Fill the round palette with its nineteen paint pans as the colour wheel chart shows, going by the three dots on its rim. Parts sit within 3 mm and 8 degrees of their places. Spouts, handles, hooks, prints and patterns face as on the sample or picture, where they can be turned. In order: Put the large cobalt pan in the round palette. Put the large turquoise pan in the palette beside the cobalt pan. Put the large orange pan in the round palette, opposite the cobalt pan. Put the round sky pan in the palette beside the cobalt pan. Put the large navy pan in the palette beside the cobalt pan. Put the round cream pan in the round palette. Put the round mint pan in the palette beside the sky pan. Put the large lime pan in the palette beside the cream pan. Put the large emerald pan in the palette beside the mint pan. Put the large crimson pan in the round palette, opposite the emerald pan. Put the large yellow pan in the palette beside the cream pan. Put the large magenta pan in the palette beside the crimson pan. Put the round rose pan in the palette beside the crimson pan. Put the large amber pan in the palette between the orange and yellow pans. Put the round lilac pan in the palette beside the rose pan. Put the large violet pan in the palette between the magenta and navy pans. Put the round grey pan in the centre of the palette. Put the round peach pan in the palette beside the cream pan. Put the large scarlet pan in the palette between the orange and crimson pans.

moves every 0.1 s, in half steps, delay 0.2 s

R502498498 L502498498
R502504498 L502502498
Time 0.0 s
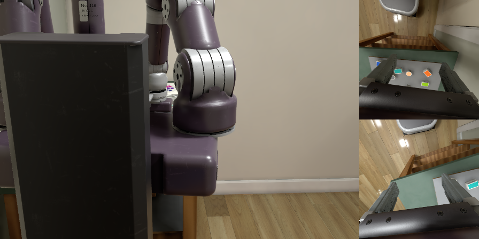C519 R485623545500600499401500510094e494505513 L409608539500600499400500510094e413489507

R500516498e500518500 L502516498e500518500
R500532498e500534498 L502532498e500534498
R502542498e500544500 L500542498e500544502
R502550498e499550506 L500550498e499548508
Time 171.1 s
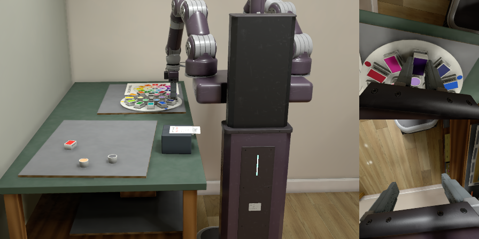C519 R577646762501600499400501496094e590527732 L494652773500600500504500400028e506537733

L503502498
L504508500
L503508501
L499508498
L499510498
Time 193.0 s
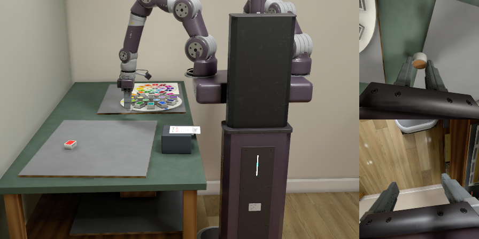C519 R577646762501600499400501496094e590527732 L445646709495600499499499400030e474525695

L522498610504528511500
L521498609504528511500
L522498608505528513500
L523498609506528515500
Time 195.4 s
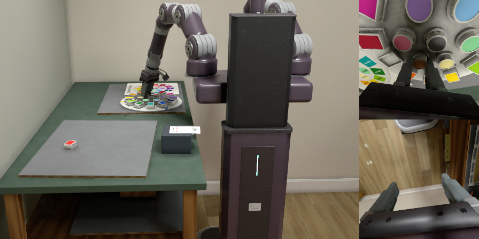C519 R577646762501600499400501496094e590527732 L458654784476595519438500421030e493545733

hold
L502502499499500498510
L502502499499500498508
hold
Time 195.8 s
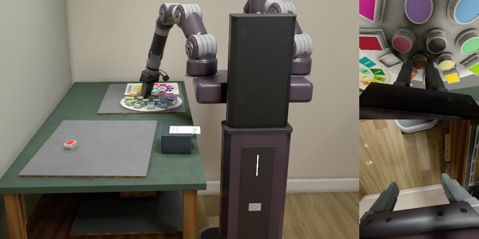C519 R577646762501600499400501496094e590527732 L458654784475595519438500421030e493546733

L502496499
L502492496
L502476496
L500462493
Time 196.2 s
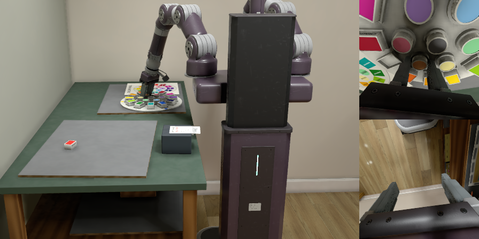C519 R577646762501600499400501496094e590527732 L458655784476595519438500421038e492546733

L491462470498498501500
L482470446498496501518
L473482423498496497500
L467492406497494495500
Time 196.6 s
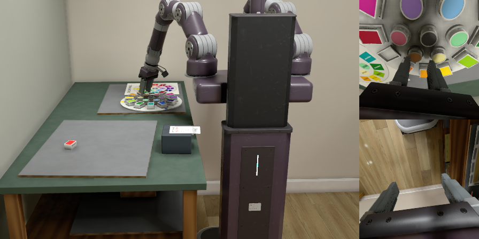C519 R577646762501600499400500496094e590527732 L457648780475595518439500421038e493540730

L464498400493492492500
L466500399492494491500
L466500399492494491500
L467498398493492492500
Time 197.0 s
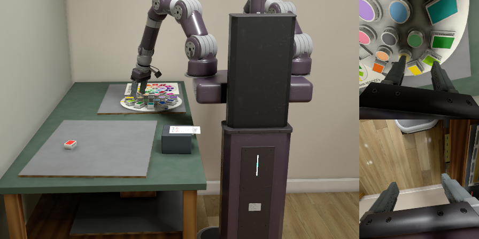C519 R577646762501600499400500496094e590527732 L449647759480597515443500418056e486533721

L466498397493492492500
L465498398493494492500
L463498399494494494500
L464500400496494498500
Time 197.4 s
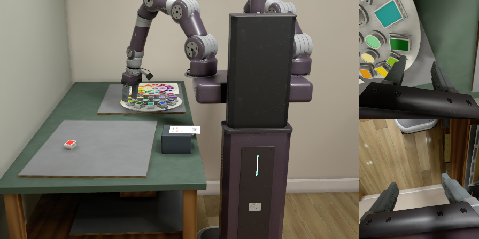C519 R577646762500600499400500496094e590527732 L441647737485598510447500415056e478529711

L465500398496492498500
L465498398496492498500
L463498399497494499500
L463498399499494503500
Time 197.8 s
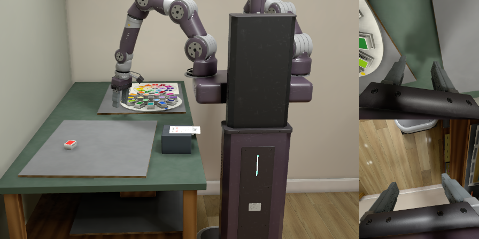C519 R577646762500600499400500496094e590527732 L433647716488599507452500413056e471528699

L463498399499492503500
L463498399500492504500
L461498400501494506500
L461498400501494506500
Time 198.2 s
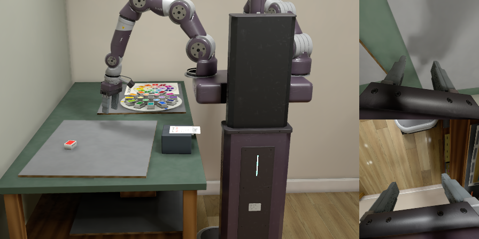C519 R577646762500600499400500496094e590527732 L425647694487599507456500410056e466528685

L461498400502494508500
L461498400502492511500
L463498399501492509500
L464496400501494506500
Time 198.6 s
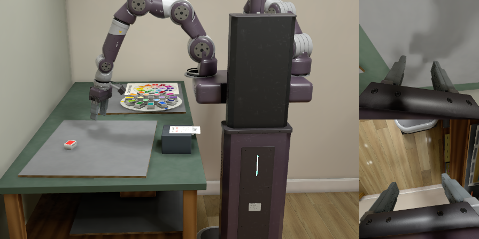C519 R577646762500600499400500496094e590527732 L416647672482598509460501408056e464530671

L464498400500494504500
L462498401498494501500
L464498400497492499500
L465500402497492499500
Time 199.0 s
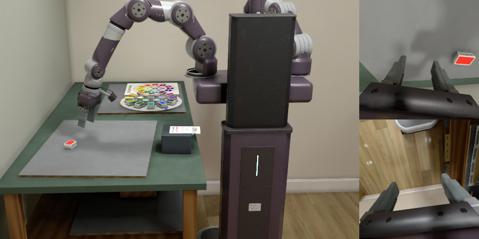C519 R577646761500600499400500496094e590527732 L408647651478597509465501406056e463535658

L466502408497494499500
L471508420498494501500
L483516447498496501500
L493520476
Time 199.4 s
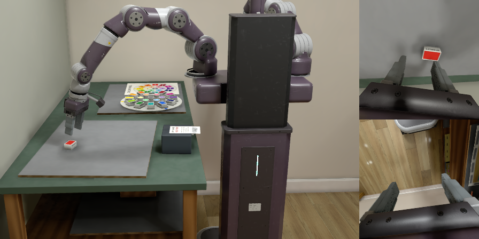C519 R577646761500600499400500496094e590527732 L400647630478597507470500405056e460542647

L497514495
hold
hold
hold
